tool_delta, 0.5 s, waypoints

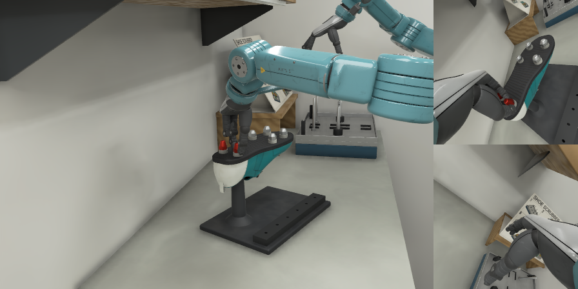R 335 117 1321, 0 100 0, -88 0 48, 96, tips 15 -12 123, 21 106 124, 4 106 125. L 34 260 869, 0 100 -1, 41 0 -91, 6, tips 16 -32 124, 15 -62 125, 7 -43 66. Base. Camera 470, -1 28 96, 100 5 0

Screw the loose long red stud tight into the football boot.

R500500500 L500500500500501428504t500503500i500497500m500500502 B500500500
